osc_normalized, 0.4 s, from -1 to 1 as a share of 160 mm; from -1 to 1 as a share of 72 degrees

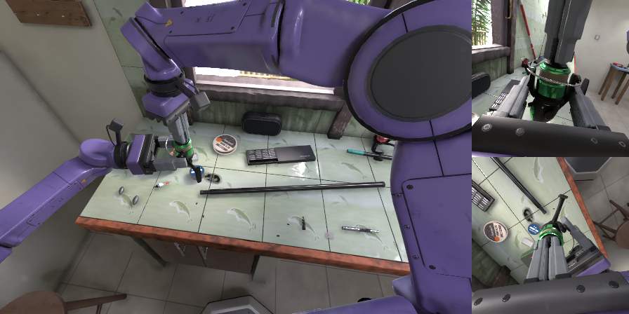R 492 62 312, 0 0 -100, -80 61 0, 6. L 493 69 254, -7 -100 0, -100 7 1, 62. Base. Head -9 50. Camera 126 -11 656, 63 -10 -77, -15 -99 0

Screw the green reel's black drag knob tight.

[-0.002, -0.004, 0.000, -0.001, -0.005, -0.032, 0.20, 0.000, 0.000, 0.000, 0.000, 0.000, 0.000, -0.10, 0.000, 0.000, 0.000, 0.000, 0.000]
